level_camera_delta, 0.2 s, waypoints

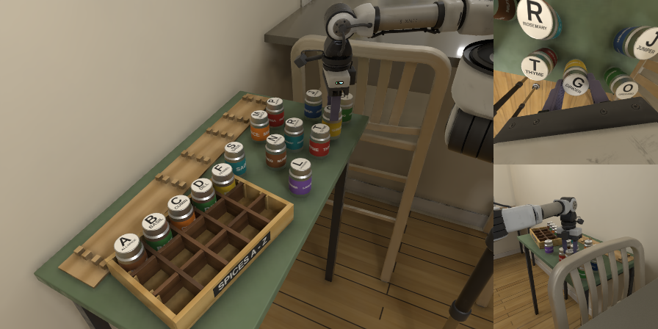R 189 493 824, 1 100 1, 3 -1 100, 43. Base. Camera 585, -4 62 78, 100 7 0

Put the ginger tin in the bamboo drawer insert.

R497454497500500500491 B500500500
